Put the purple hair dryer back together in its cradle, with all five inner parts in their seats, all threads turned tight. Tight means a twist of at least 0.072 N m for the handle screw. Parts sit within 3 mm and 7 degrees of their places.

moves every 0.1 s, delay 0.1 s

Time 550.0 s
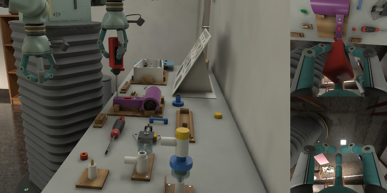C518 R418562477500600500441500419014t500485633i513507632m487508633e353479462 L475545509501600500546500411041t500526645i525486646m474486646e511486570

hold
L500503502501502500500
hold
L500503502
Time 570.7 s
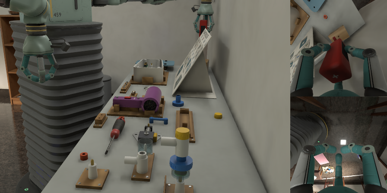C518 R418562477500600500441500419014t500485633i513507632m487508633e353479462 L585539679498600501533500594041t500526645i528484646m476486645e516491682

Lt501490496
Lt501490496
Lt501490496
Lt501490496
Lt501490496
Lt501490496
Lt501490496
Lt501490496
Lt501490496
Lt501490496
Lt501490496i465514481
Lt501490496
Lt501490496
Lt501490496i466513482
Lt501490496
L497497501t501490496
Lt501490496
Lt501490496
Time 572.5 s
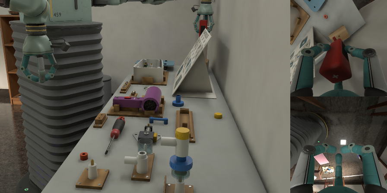C518 R418562477500600500441500419014t500485633i513507632m487508633e353479462 L584539679498600501533500594041t500526645i528484646m476486645e515491683

Lt501490496
Lt501490496
Lt501490496
Lt501490496
L499498499499500500500t501490496
L500500498t501490496
L500504498498500500500t501490496
L500508498t501490496
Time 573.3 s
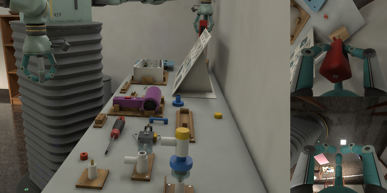C518 R418562477500600500441500419014t500485633i513507632m487508633e353479462 L584539679498600500533501594041t500526645i528484646m476486645e516491683

L499513499t501490496
L499519499t501490496
L499526500t501490496i466514481
L499533500t501490496
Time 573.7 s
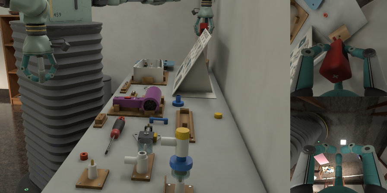C518 R418562477500600500441500419014t500485633i513507632m487508633e353479462 L585544678498600499533502594041t500526645i528484646m476486645e516492682

L498532500t501490496
L498526500t501490497i466513482
L498515500t501490497
L498506500t501490496
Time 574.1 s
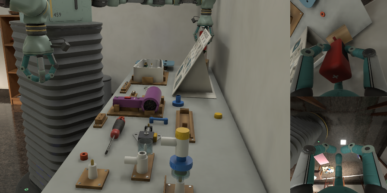C518 R418562477500600500441500419014t500485633i513507632m487508633e353479462 L585555678498600499533502594041t500526645i528484646m476486645e515494683

Lt501490496
Lt501490496
Lt501490496
Lt501490496
Lt500509500i486505495m505499498
Lt500513500i509495500m492495500
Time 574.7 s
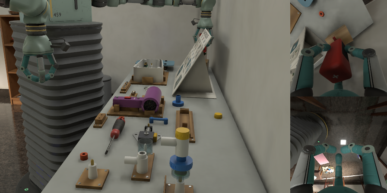C518 R418562477500600500441500419014t500485633i513507632m487508633e353479462 L585557678498600499533502594041t500526645i528484646m476486645e516495683

Lt500513499m493495499
Lt500507500i510493500m494495498
L498499500t500499501i508495501m494496500
Li502498501m497499502
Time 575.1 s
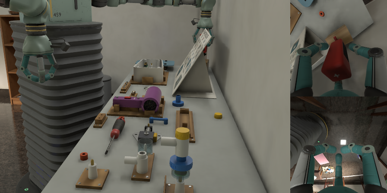C518 R418562477500600500441500419014t500485633i513507632m487508633e353479462 L585557678498600499533502594060t500539644i535480645m469481645e516495683

Li499500501m500501502
Lt500499501
L498498500
hold
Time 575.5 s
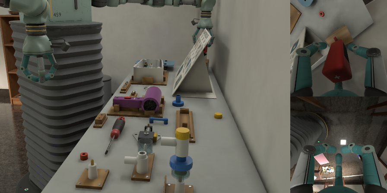C518 R418562477500600500441500419014t500485633i513507632m487508633e353479462 L585557678498600499533502594061t500536646i536479646m467481646e516495682

hold
hold
Lt500505500m497499500
hold
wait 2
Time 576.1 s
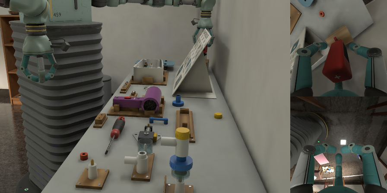C518 R418562477500600500441500419014t500485633i513507632m487508633e353479462 L585557678498600499533502594065t500540646i536479646m466480646e516495682

L498490500
L498477500
L498461500
L498450500
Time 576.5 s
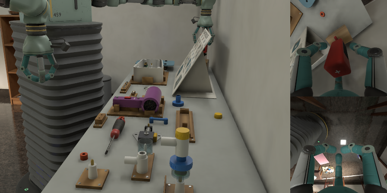C518 R418562477500600500441500419014t500485633i513507632m487508633e353479462 L585553678498600499533502594066t500541646i536479646m465480646e515494683

L498444500
L497442500
L489448500
L474460502
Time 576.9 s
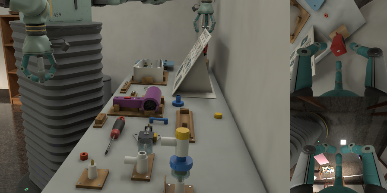C518 R418562477500600500441500419014t500485633i513507632m487508633e353479462 L585535679498600498533502594066t500541646i536479646m465480646e516490682

L458475505
L447486507
L445493507
L449495506e462499535
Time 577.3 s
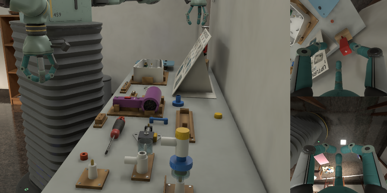C518 R418562477500600500441500419014t500485633i513507632m487508633e353479462 L572527680499600499533501594066t500541646i536479646m465480646e508489691

L462497504e472495524
L478497501
hold
hold
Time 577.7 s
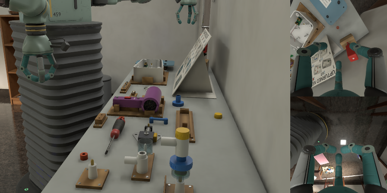C518 R418562477500600500441500419014t500485633i513507632m487508633e353479462 L560526681499600499533502594066t500541646i536479646m465480646e497489701

hold
hold
hold
hold
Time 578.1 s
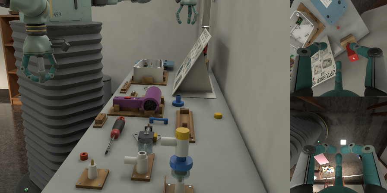C518 R418562477500600500441500419014t500485633i513507632m487508633e353479462 L560526681498600499533502594066t500541646i536479646m465480646e497489702

hold
hold
hold
hold
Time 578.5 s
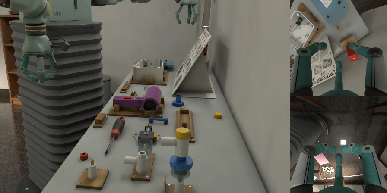C518 R418562477500600500441500419014t500485633i513507632m487508633e353479462 L560526681498600499533502594066t500541646i536479646m465480646e497489702

hold
hold
hold
hold
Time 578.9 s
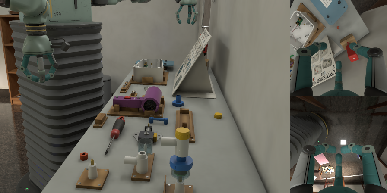C518 R418562477500600500441500419014t500485633i513507632m487508633e353479462 L560526681498600499533502594066t500541646i536479646m465480646e497489702

done
